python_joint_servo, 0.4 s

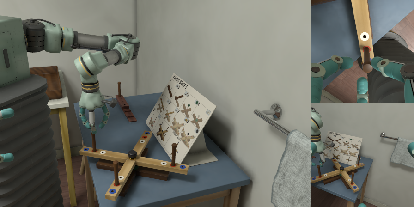R joints 13 30 27 134 -105 95 -119, 390 -200 1168, 43 90 -7, 82 -42 -39, 142, tips 0 -82 147, 71 41 147, -71 41 147. L joints 76 50 -90 143 -142 113 -3, 314 204 942, 1 3 -100, 53 -85 -2, 33, tips 0 24 147, 21 -12 146, -21 -12 146. Torso joints 420. Base. Camera 929 -554 1477, -40 82 -42, 89 45 2
right.servo_j([0.233, 0.518, 0.469, 2.335, -1.827, 1.655, -2.069])
right.gripper.move(0.142)
right.move_thumb(0.000, -0.082, 0.147)
right.move_index(0.071, 0.041, 0.147)
right.move_middle(-0.071, 0.041, 0.147)
left.servo_j([1.329, 0.871, -1.568, 2.489, -2.471, 1.971, -0.047])
left.gripper.move(0.033)
left.move_thumb(0.000, 0.024, 0.147)
left.move_index(0.021, -0.012, 0.146)
left.move_middle(-0.021, -0.012, 0.146)
torso.move(0.420)
base.move(0.000, 0.000, 0.000)

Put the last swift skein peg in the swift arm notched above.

left.servo_j([1.524, 0.883, -1.738, 2.459, -2.466, 2.208, -0.179])
